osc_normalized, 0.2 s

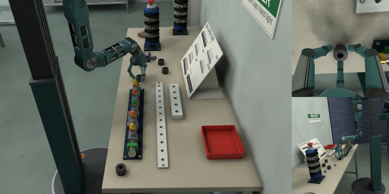R 353 184 27, 0 0 -100, -71 -71 0, 48, tips 0 -32 152, 28 16 152, -28 16 152. Base. Camera 138 -1230 895, 14 80 -58, 98 -20 -3

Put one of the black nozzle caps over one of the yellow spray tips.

[0.000, 0.000, 0.000, 0.000, 0.000, 0.000, 0.49, 0.000, 0.016, 0.000, -0.013, -0.009, 0.000, 0.013, -0.005, 0.000, 0.000, 0.000, 0.000]
